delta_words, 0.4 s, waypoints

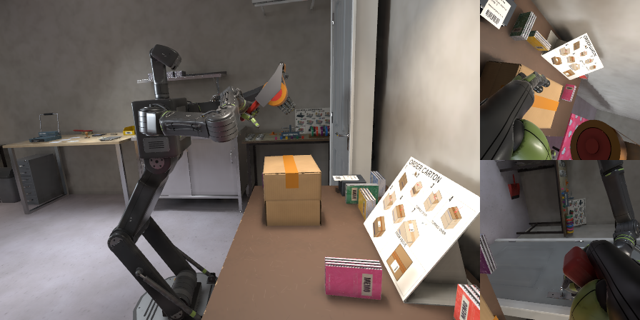R 70 153 1329, 68 71 15, -10 -12 99, 61, tips 15 -36 106, 21 41 64, 6 39 64, -9 34 62, -20 42 66. L 201 32 1439, -28 -13 -95, -63 -72 28, 96, tips 16 36 106, 21 -130 107, 4 -130 108, -12 -131 104, -30 -124 85. Base. Camera 528, -2 23 97, 100 7 0

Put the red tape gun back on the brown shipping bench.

R up 1 near 1 tipaway 0 open 2t500500500i501502496m500502496r500503494l501501498 L left 42 up 20 near 126 tipnear 1t499491507i500506505m500504504r500504504l501502502 B500500500
